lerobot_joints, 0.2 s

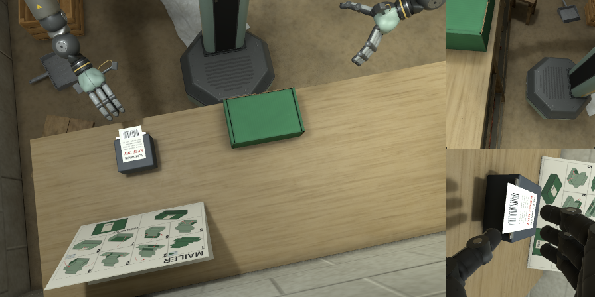R joints 11 99 -74 108 31 12 75, 452 -470 991, 79 36 -49, 45 20 87, 40, tips 0 -29 145, 23 28 146, 0 28 146, -23 28 147. L joints 83 91 -100 116 -53 39 119, 370 299 1066, -1 -77 -64, -100 1 1, 126, tips 0 97 130, 23 -93 134, 0 -94 134, -23 -93 134. Torso joints 857. Base. Camera 838 -192 2009, -19 4 -98, 19 98 0
{"right_j1.pos": 10.7, "right_j2.pos": 98.9, "right_j3.pos": -73.8, "right_j4.pos": 108.2, "right_j5.pos": 31.1, "right_j6.pos": 11.7, "right_j7.pos": 74.8, "right_grip.pos": 31, "right_thumb_x.pos": 0.0, "right_thumb_y.pos": -29.5, "right_thumb_z.pos": 144.9, "right_index_x.pos": 23.0, "right_index_y.pos": 28.1, "right_index_z.pos": 146.3, "right_middle_x.pos": 0.0, "right_middle_y.pos": 27.8, "right_middle_z.pos": 146.3, "right_ring_x.pos": -23.0, "right_ring_y.pos": 27.7, "right_ring_z.pos": 146.5, "left_j1.pos": 83.2, "left_j2.pos": 91.5, "left_j3.pos": -99.8, "left_j4.pos": 115.7, "left_j5.pos": -53.0, "left_j6.pos": 38.7, "left_j7.pos": 119.4, "left_grip.pos": 100, "left_thumb_x.pos": 0.0, "left_thumb_y.pos": 97.4, "left_thumb_z.pos": 129.8, "left_index_x.pos": 23.0, "left_index_y.pos": -93.3, "left_index_z.pos": 134.2, "left_middle_x.pos": 0.0, "left_middle_y.pos": -94.2, "left_middle_z.pos": 133.6, "left_ring_x.pos": -23.0, "left_ring_y.pos": -93.0, "left_ring_z.pos": 134.3, "t1.pos": 857.1, "forward.pos": 0.0, "left.pos": 0.0, "turn_left.pos": 0.0}

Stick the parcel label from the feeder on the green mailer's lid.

{"right_j1.pos": 9.2, "right_j2.pos": 88.9, "right_j3.pos": -76.7, "right_j4.pos": 98.8, "right_j5.pos": 42.9, "right_j6.pos": 16.3, "right_j7.pos": 73.4, "right_grip.pos": 32, "right_thumb_x.pos": 0.0, "right_thumb_y.pos": -29.9, "right_thumb_z.pos": 144.8, "right_index_x.pos": 23.0, "right_index_y.pos": 28.3, "right_index_z.pos": 146.4, "right_middle_x.pos": 0.0, "right_middle_y.pos": 28.0, "right_middle_z.pos": 146.4, "right_ring_x.pos": -23.0, "right_ring_y.pos": 27.6, "right_ring_z.pos": 146.7, "left_j1.pos": 83.2, "left_j2.pos": 91.3, "left_j3.pos": -99.8, "left_j4.pos": 115.5, "left_j5.pos": -53.0, "left_j6.pos": 38.8, "left_j7.pos": 119.3, "left_grip.pos": 100, "left_thumb_x.pos": 0.0, "left_thumb_y.pos": 85.4, "left_thumb_z.pos": 139.8, "left_index_x.pos": 23.0, "left_index_y.pos": -82.3, "left_index_z.pos": 142.2, "left_middle_x.pos": 0.0, "left_middle_y.pos": -83.2, "left_middle_z.pos": 141.6, "left_ring_x.pos": -23.0, "left_ring_y.pos": -82.0, "left_ring_z.pos": 142.3, "t1.pos": 857.0, "forward.pos": 0.0, "left.pos": 0.0, "turn_left.pos": 0.0}
